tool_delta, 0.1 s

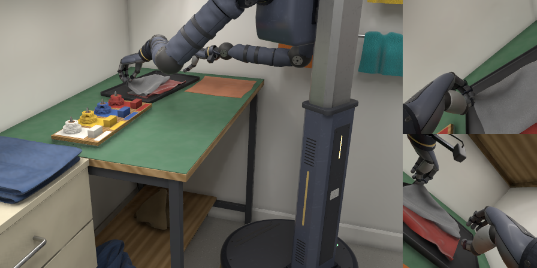R -87 509 2035, -58 76 31, -72 -65 24, 33, tips 15 23 125, 21 70 125, 4 71 126, -12 71 122, -27 73 109. L -295 525 1875, -24 96 11, 89 26 -38, 0, tips 15 -43 122, 21 -57 125, 4 -55 124, -13 -53 122, -28 -54 109. Base. Camera 596, 0 38 93, 100 0 0

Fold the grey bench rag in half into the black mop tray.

R500500500500500500501t500500500i500500500m500500500r500500500l500500500 L504511495499500501500t501493497i499506498m500501499r500500500l501500500 B500500500
